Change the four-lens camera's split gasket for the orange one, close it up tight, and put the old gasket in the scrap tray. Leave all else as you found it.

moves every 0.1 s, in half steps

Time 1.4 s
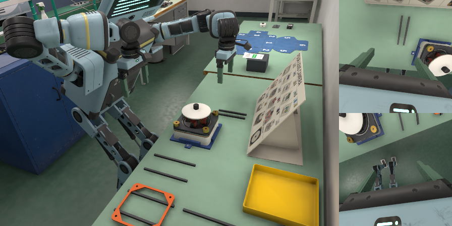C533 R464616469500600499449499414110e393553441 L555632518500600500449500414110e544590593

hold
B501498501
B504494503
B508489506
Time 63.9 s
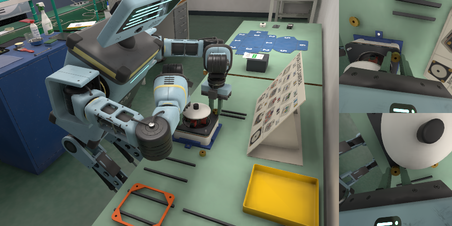C533 R499657469500600500586500448023e485615394 L541655484500600500586500450023e547615559

R498488499500520500500 L500486500500510500500
R494476494500542500500e495460490 L502474504500520500500
R483472475500560500500e476444470 L509472515500528500500e503476514
R470476454500570500500e459462454 L516482530500534500500e502466533
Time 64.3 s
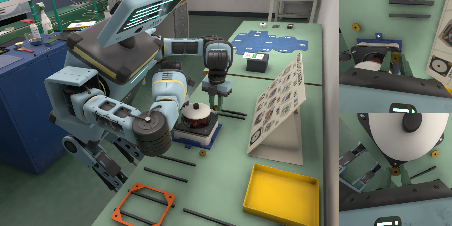C533 R497653467500600500568500427023e483608391 L541651485500600500579500439023e547612561

R467496448500576500500e454490450 L526506544500536500500e500482548
R473524454499576502500e455510456 L532534550500536500500e499510552
R481562466499576502500 L529566543500538500500e496532546
R488586478500576500500 L518584531500538500500e495540537
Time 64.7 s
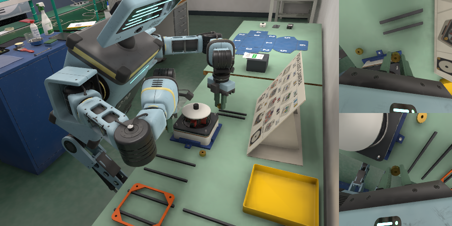C533 R491658457500600500518500402023e473610382 L547658495500600500559500419023e547612571

R492588487500578500500 L509582515500536500500
R496576495500576500500 L503568507500536500500
R499552497500564500500 L502546501500532500500
R500530500500548500500 L502528501500524500500
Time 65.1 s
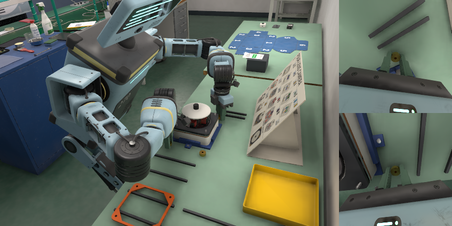C533 R490674455500600500464500407023e470620381 L549673497500600500535500406023e546620574

R500512500500526500500 L500510500500512500500
hold
R500504500500502500500
hold
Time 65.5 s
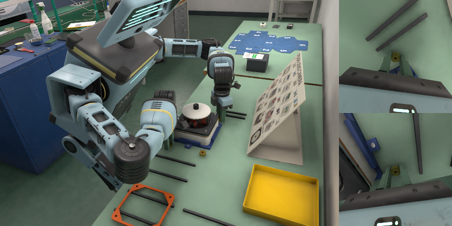C533 R490675455500600500453500412023e470621381 L549674497500600500530500405023e546620574

hold
R500504500500498500512 L500504500500500500513
hold
hold
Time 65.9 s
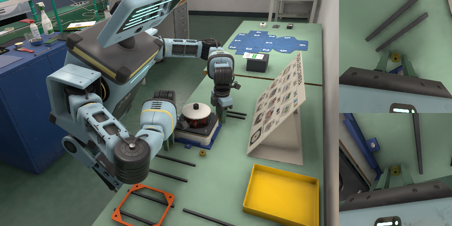C533 R490676455500600500453500412035e470622381 L549674497500600500530500405036e546620574

hold
R502500501500502500500 L500498500500500500500
R500488500500512500500 L500488500500508500500
R500472500500524500500 L501472503500520500500
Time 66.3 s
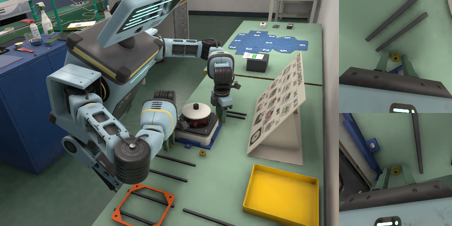C533 R490675455500600500449500414035e470621381 L549673497500600500528500404036e546620574

R502444501500534500500 L502446511500528500500
R501422503500542500510 L504424524500534500500
R504404505500546500500e514440504 L508420546500536500500e496454543
R507398507500546500500e514428507 L513424568500538500500
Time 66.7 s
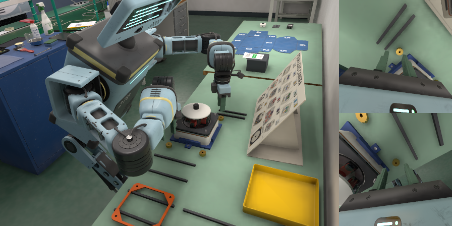C533 R491659456500600500426501433045e472613381 L550659502500600500504500400036e546612579

R514396512500546500500 L516432582500538500500
R522400517499546502500 L516440585502536501500
R537412527499548502500 L517446583502536501500
R551430536500548500500e529432540 L514454574502536501500
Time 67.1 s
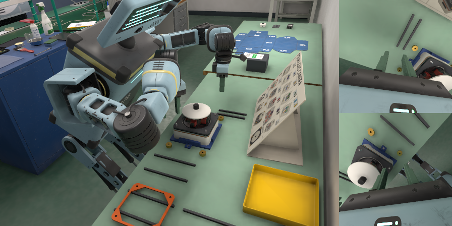C533 R496637459500600500407500463045e477598386 L553645520500600500475500403036e541607595

R565462547500546500500e532434550 L512466555500532500500
R575492554500546500500 L507480533500524500500
R578510553500546500500 L503492514500512500500
R571516549500546500500 L501498503502504501500
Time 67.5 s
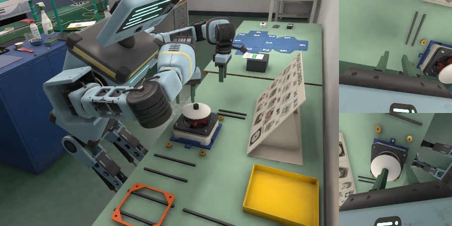C533 R511633471499600500400499498045e486589399 L555640529500600499458499409036e538605602

R552512534501538498500 L500500500
R530508520501526498500
R515504510501516498500
R507502504
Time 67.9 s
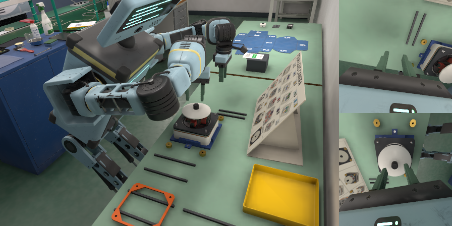C533 R519635476500600500402500520045e490589405 L555640529500600500458500409036e538605602

R502502501
hold
hold
hold
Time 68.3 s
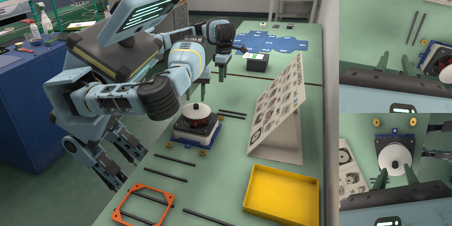C533 R519635476500600500402500520045e490589405 L555640529500600500458500409036e538605602

R502508501
R504516505
R502524504
R502530501
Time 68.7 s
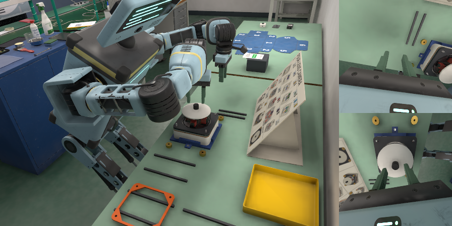C533 R519639477500600500402500520045e490591405 L555640529500600500458500409036e538605602

R500532500
R500530500
R500524500
R500520500
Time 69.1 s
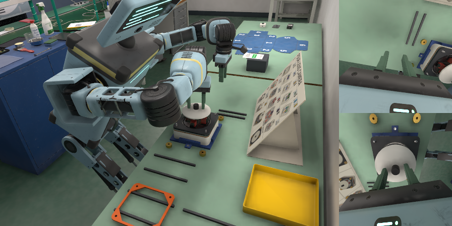C533 R519645477500600500402500520045e491594405 L555640529500600500458500409036e538605602

hold
R500504500
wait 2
R500504500500500500460
R500504500500500500460
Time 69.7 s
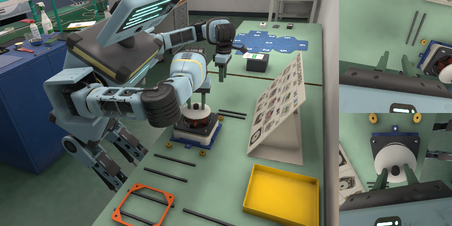C533 R519645477500600500402500520037e491595405 L554640529500600500458500409036e538605602

R500504500499500502462
hold
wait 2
R500500500
R500488500
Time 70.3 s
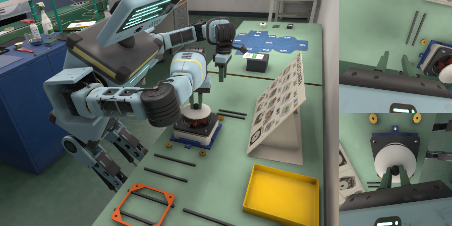C533 R519645477500600500402500520020e491595405 L554640529500600500458500409036e538605602

R500468500e496476502
R500448500
R498440499 L494500494500502500510
R497442498 L489500483500504500500
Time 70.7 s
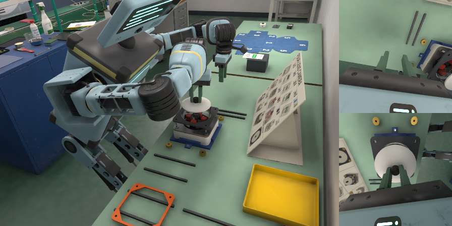C533 R519636477500600500402500520020e490589406 L554640529500600500458500409040e538605601

R489454481 L476502463500506500500
R475474457 L460504440500508500500e520490451
R463494435 L449504421500510500500
R456510421 L444504413500510500500
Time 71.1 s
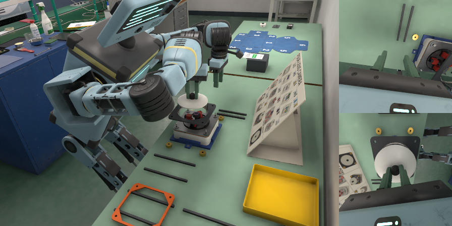C533 R515630468500600500402500520020e485587398 L547641517500600500452500412046e542604591

R450522415500500500500 L439506410500510500500
R449524414e428522420 L439506410498510499500
R450526415e424524426 L439504410498510499500
R452528416e420526433 L439504410500508500500
